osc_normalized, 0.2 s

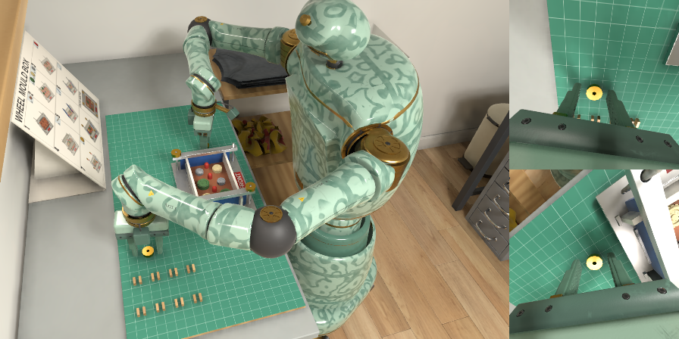R 409 -159 29, 0 0 -100, 33 94 0, 45. L 619 174 29, 0 1 -100, -99 15 0, 45. Base. Camera 598 775 867, -25 -67 -70, -95 29 6

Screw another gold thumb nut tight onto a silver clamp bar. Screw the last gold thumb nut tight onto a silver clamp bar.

[0.004, -0.001, -0.020, -0.001, 0.004, 0.001, 0.91, -0.003, -0.003, -0.015, -0.007, -0.008, 0.000, 0.91, 0.000, 0.000, 0.000]
